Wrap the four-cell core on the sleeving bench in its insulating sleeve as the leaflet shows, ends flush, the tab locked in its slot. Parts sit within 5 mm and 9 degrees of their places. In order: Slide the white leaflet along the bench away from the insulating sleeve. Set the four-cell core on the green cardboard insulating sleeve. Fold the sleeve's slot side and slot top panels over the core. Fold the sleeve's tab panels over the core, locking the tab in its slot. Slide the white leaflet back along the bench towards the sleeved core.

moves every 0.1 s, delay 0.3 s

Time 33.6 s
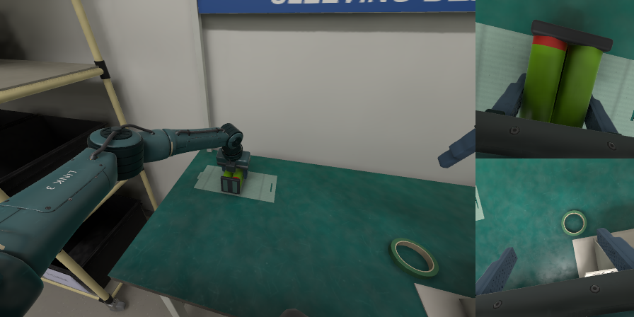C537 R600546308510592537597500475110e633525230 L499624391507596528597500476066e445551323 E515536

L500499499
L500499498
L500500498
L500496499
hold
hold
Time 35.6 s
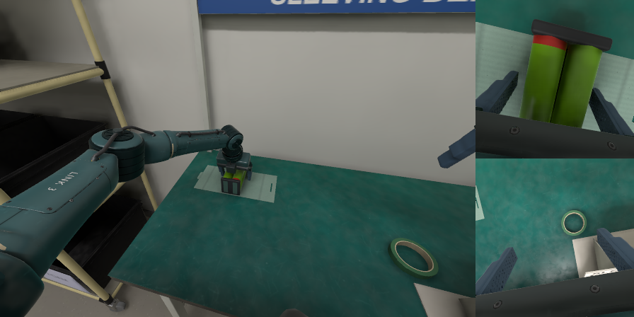C536 R600546309510592538597500475110e633525230 L499625391507596529597500476095e445552323 E515536

R478520524500497499481 L499469499
R472525529501496499500 L496463497
R470527532501496499483 L492461492
R468528533501495500500 L486460486501500500500e473474497
R468528533501495500482 L481462481
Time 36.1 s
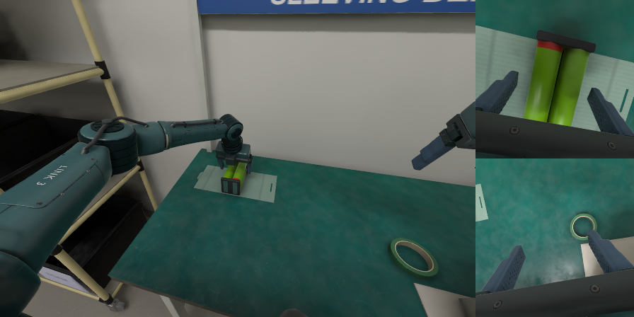C536 R591555319509592538598499479082e631525241 L498612391507595529597500476095e441546324 E515536

R468529534501495499500e482501536 L476463477501500500500
R468529535501496499482 L474463474
R468528534501496499500 L473464473501500500500
R469528533501495500482 L473465473
R469528534501495500500 L472467472501500500500
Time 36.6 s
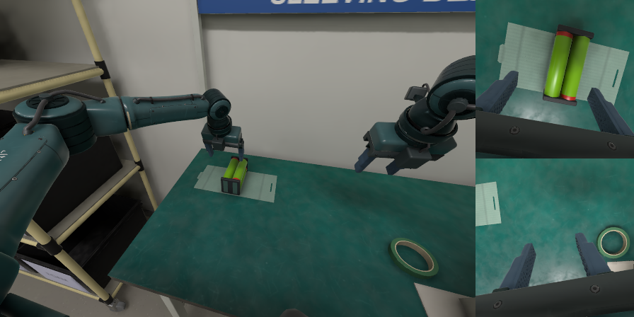C536 R574570337507592539599498487047e622526260 L488591380507595531597500476095e423533320 E515536

R468528534501495499482 L471469471501501500500
R468528534501495499500 L469472470501500499500
R469528534501496499487 L468474469501500499500e464493473
R470530534501496499500 L467475467502500500500
R472532533501495499493 L468476468502500500500
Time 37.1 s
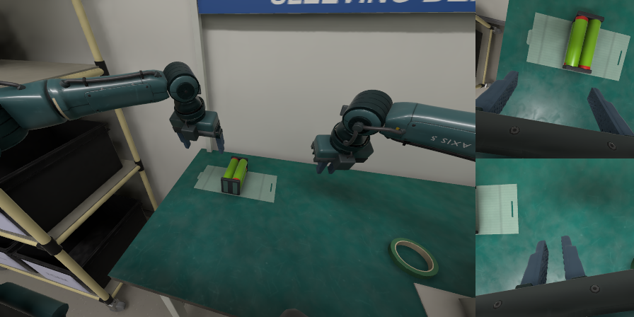C536 R557585354505591540600496496016e607532278 L473574365508594534597500476095e404528309 E515536

R476536530501495500500 L470478470501500500500
R480540527501495500500 L474481474501500500500
R486542522501496499500 L481486481
R490542518501496499500 L487491488500500500500
R493538514 L494495494
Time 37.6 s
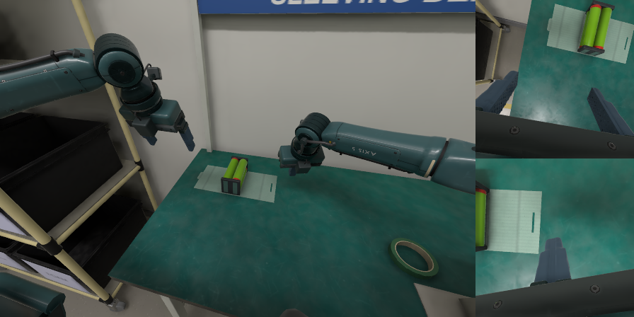C536 R543604370502591541600496504000e589543290 L457562349509592538597500476095e388528294 E515536

R496531509501498500500
R499521504 L500500500
R501513501
hold
R500502500
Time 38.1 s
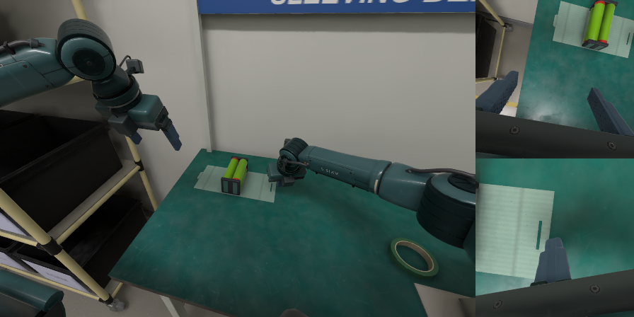C536 R539622376501591542599495509000e579554292 L454559346509592538597500476095e385529291 E515536

hold
R500500500
hold
R502502500
R503504501500501500500
R502506501
R500506500
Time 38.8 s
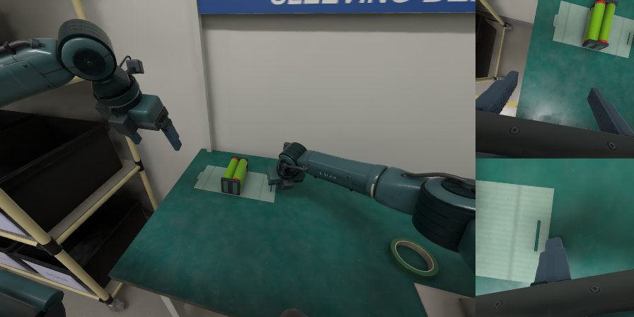C536 R540623377501591542599495509000e578554292 L454559346509592538597500476095e385529291 E515536

R500505500
R500504500
R500503500
R500503500
R500502500
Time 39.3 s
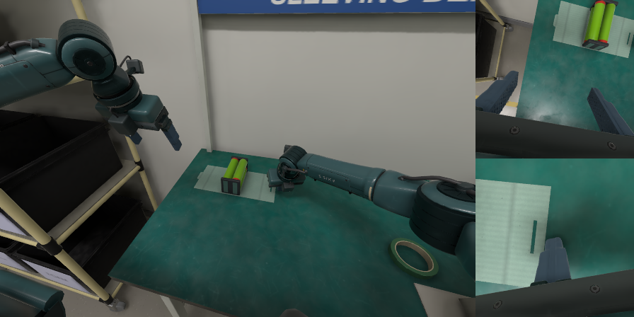C536 R540626377502591542600495508000e578556292 L454559346509592538597500476095e385529291 E515536

R500502500
R500503500
R500500500
hold
hold
hold
